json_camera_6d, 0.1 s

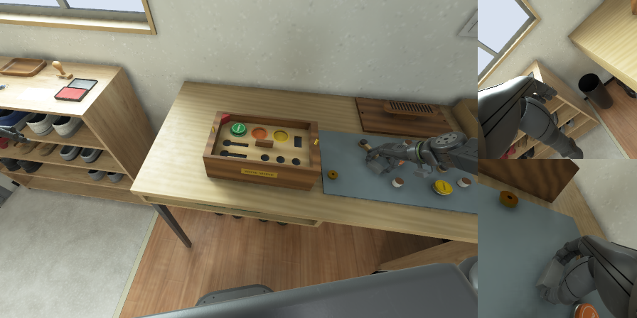R 465 22 716, 0 58 81, -61 -65 46, 41, tips 13 14 104, 20 67 105, 6 67 105, -8 34 49, -18 34 44. L -540 -7 502, 0 58 81, -11 81 -58, 81, tips 13 10 103, 18 -89 104, 3 -90 105, -11 -90 102, -24 -88 86. Base. Head -9 54. Camera 1495, 0 -58 -81
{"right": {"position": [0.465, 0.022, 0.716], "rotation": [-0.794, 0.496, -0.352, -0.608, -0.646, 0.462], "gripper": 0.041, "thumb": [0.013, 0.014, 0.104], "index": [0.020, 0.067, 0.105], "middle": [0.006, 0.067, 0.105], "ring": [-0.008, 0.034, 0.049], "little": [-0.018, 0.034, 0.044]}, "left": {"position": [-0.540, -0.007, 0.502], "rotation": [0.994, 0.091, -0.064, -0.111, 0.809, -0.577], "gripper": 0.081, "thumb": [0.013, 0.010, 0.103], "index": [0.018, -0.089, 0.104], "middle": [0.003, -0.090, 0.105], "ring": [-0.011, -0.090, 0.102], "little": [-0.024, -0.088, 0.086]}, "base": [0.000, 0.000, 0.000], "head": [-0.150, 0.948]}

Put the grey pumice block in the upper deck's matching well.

{"right": {"position": [0.465, 0.022, 0.716], "rotation": [-0.794, 0.496, -0.352, -0.608, -0.646, 0.462], "gripper": 0.027, "thumb": [0.014, 0.031, 0.101], "index": [0.019, 0.059, 0.104], "middle": [0.005, 0.059, 0.104], "ring": [-0.008, 0.035, 0.048], "little": [-0.018, 0.035, 0.043]}, "left": {"position": [-0.540, -0.007, 0.502], "rotation": [0.994, 0.090, -0.065, -0.111, 0.809, -0.577], "gripper": 0.081, "thumb": [0.013, 0.010, 0.103], "index": [0.018, -0.089, 0.104], "middle": [0.003, -0.090, 0.105], "ring": [-0.011, -0.090, 0.102], "little": [-0.024, -0.088, 0.086]}, "base": [0.000, 0.000, 0.000], "head": [-0.147, 0.947]}
